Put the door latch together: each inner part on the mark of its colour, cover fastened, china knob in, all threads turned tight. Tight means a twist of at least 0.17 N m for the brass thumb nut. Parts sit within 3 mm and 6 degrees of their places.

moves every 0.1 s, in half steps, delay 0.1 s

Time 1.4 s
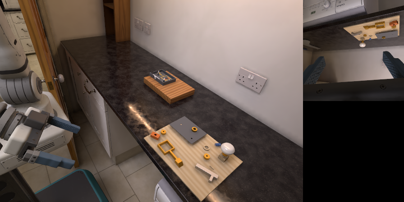C537 R457597319581558512478511597110e388500378

hold
B501500496
B503500484
B506500466
B509500446
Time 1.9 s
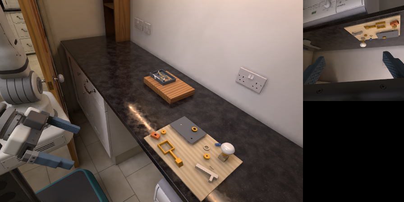C537 R457596318581558510479511597110e389500378

R499500497 B512500428
B514500414
B515501403
B514501398
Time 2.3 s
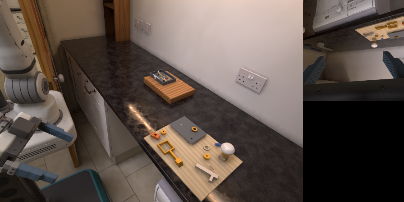C537 R453596309582558499493511599110e393500378

B513502399
B512502404
B510502415
B507504432
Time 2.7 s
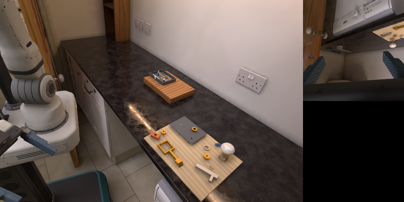C537 R443596298580558483512511599110e398500377

B504504450
R499500502
hold
hold
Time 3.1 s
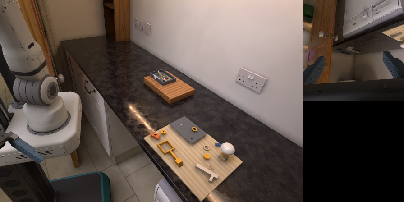C537 R437597294578558476521511597110e400500376

R499498502
hold
hold
hold
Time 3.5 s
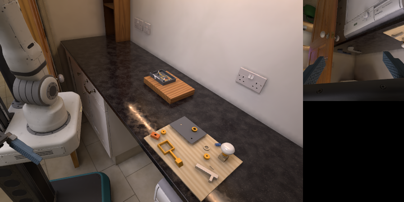C537 R437597294578558476522511597110e400500376

hold
hold
hold
R529500505495494506460 B500500500
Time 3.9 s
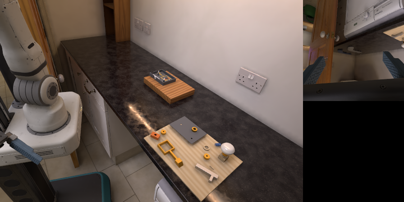C537 R437596294578558476522511597110e400500376

R557498510490488513460
R586498519484482519460
R594500525481480522460
R595502534481476522460
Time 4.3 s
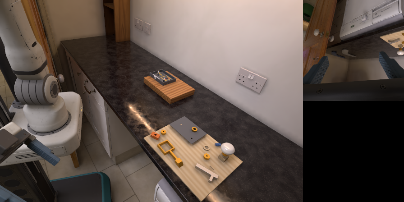C537 R450596296574564478511521597091e401499380

R593502542482472520460
R588504548482470518460
R579506553482470518465
R568508557482470518500
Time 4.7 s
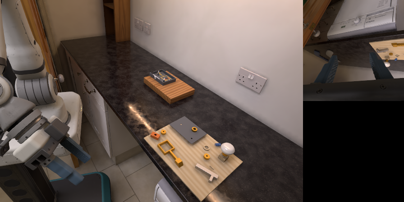C537 R469597305567572483488534593055e401499384

R561510558483468516500
R556512560484468515500
R550514562484466515500
R544514561484466515500
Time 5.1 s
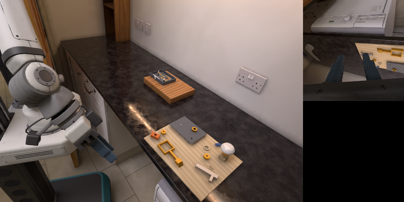C537 R482600317561578488463542583034e401499384

R539514558485468513500
R534516558485468513500
R530518558485466513500
R526518557485466513500
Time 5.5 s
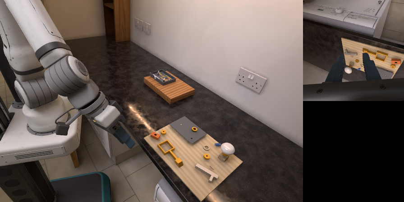C537 R490603330555583493440545566034e401499384

R523518555485466513500
R521518554485466513500
R517518552486466511500
R514518549486466511500
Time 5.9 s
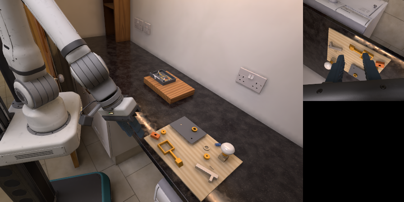C537 R495607341548588496422545544034e404499382

R513518548484466510500
R511520547483466512500
R507520545483466512500
R506518543484468510500
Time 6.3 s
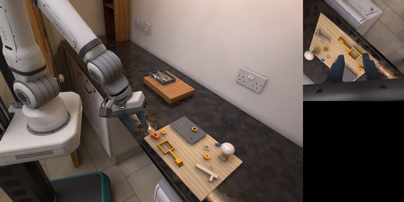C537 R498612351541591496411541518034e406499382

R504518542484468510500
R503520539484466510500
R504520537484466510500
R502518534484466510500
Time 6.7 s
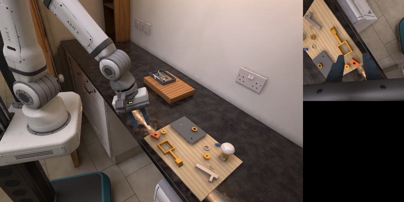C537 R499616360535593494407535491034e410500382

R500516533481468511500
R501518531481468511500
R503520530482466509500
R505526531484466510500
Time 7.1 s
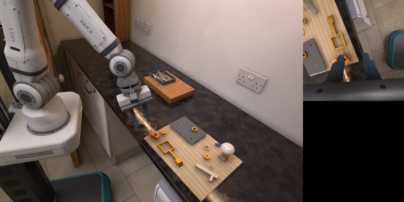C537 R499619367530595489410524465034e414500382

R508530535484466510500
R514536535487466509500
R518542537488466507500
R523550540488464507500
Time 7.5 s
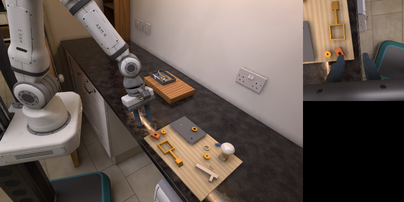C537 R502626374526596486420513441034e422501384

R527554542488464507500
R529560541490464506500
R532558540491466505500
R527548533494474504500
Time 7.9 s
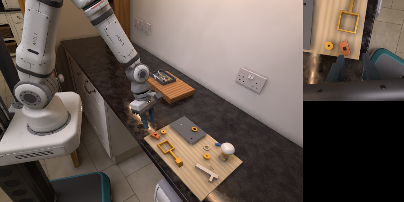C537 R508638382525596484438504422034e436506387

R517534524496482503500
R507516512497490501500
hold
hold
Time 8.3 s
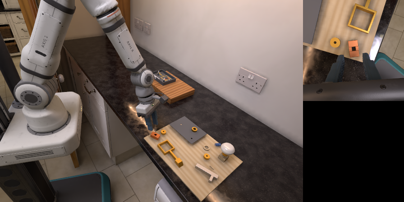C537 R511644386525595484448500415034e446510390

hold
hold
hold
R505518494500498500500
R511536490502496501500
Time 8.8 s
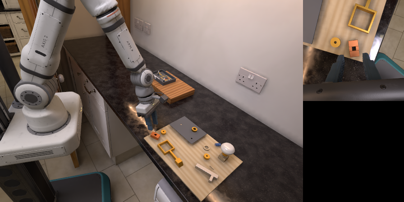C537 R511644386525595484448500415034e446510390

R514544489
R513540491500498500500
R510534494
R508526497
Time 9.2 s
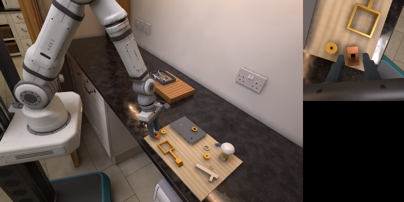C537 R514653384525596485449500414034e454515389

R504514497
hold
R498500499
R499500502500500500466
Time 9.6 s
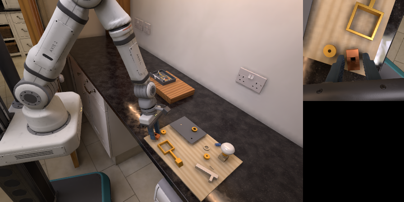C537 R514656384525596485449500414034e457517389

hold
hold
hold
hold
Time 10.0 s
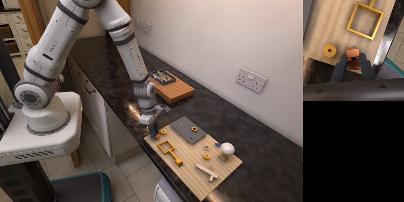C537 R514656384525596485449500414023e457517389

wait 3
R502474501
R502448501
R500426504
R501418512500498500500
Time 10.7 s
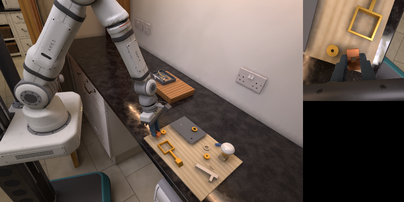C537 R515651384525596485449500414023e453514389

R506416529500494500500
R509424546499490502500
R512446572500482504500
R516470592500474504500
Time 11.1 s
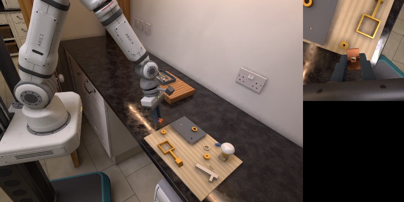C537 R515634390526596486453500412023e440508390

R520486602501470503500
R518492606501470503500
R518492606503470504500
R518494606503470504500
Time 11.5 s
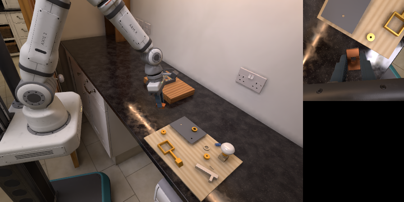C537 R519630410525596491471499404023e440508396

R518496606502470501500
R518498606502470501500
R518498606502470501500
R518498606502472501500
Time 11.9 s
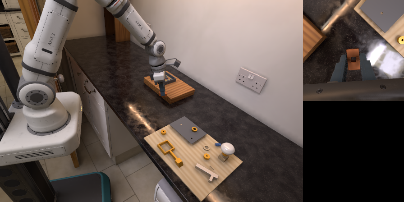C537 R523629433525597497493499400023e444512405

R518500606503472499500
R518500606503472499500
R518500606503470499500
R518502606501470498500
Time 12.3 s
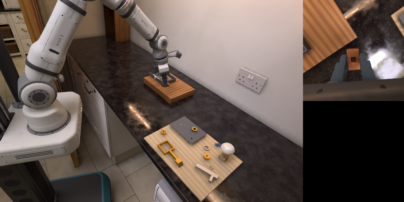C537 R527629455524597503514500401023e449517414

R518504606501470498500
R518504606504470497500
R518506606504470497500
R517508603502470496500
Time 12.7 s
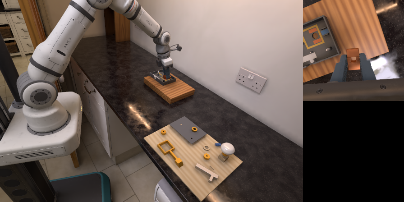C537 R532630478524597509535500406023e454525425

R516510601502472496500
R516510592502474496500
R513514566502484496500
R507518541502492496500
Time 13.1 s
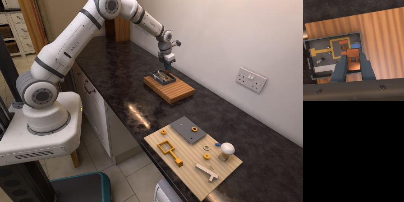C537 R535632499523596515553500416023e458535435

R502514519
hold
R499500502502500501500
hold
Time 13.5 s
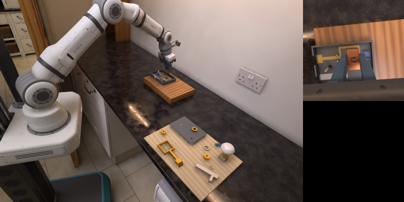C537 R537635504524596516557500418023e460539438

hold
hold
R499514497
R496530498
